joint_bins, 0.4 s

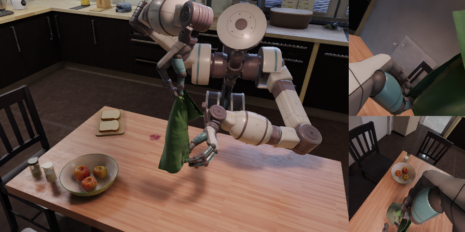R joints -4 147 59 78 111 -108 140, 790 -264 496, 24 28 -93, -22 -92 -33, 0, tips 22 48 154, 30 63 155, 7 59 153. L joints 103 16 -73 111 3 -81 147, 803 -209 220, 57 -74 -34, -79 -61 1, 22, tips 22 -38 153, 30 -80 154, 6 -79 155. Torso joints 286. Camera 1661 -188 937, -85 -8 -53, -11 99 2

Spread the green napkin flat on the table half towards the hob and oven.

128 128 128 128 128 128 128 1 128 128 128 128 128 128 128 128 128 128 128 128 128 128 128 128 20 128 124 128 128 132 128 128 134 128 128
